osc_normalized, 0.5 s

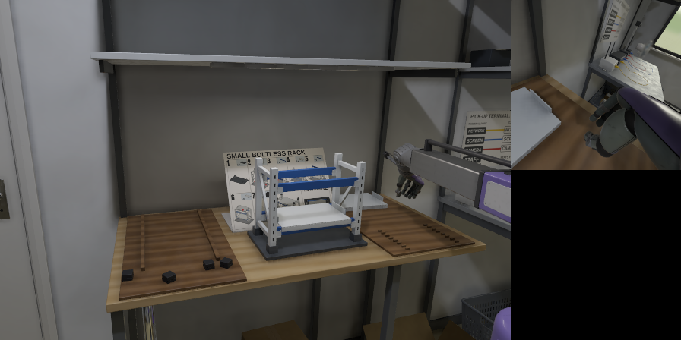R 945 -78 99, 31 13 -94, 37 -93 -1, 18, tips 15 31 122, 21 64 123, 4 64 123, -13 64 119, -28 67 108. Base. Camera -351 678 544, 96 -12 -25, -12 -99 1

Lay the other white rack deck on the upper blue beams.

[0.010, 0.004, -0.011, 0.000, 0.000, 0.000, 0.61, 0.000, 0.000, 0.000, 0.000, 0.000, 0.000, 0.000, 0.000, 0.000, 0.000, 0.000, 0.000, 0.000, 0.000, 0.000, 0.547, 0.100, 0.000]
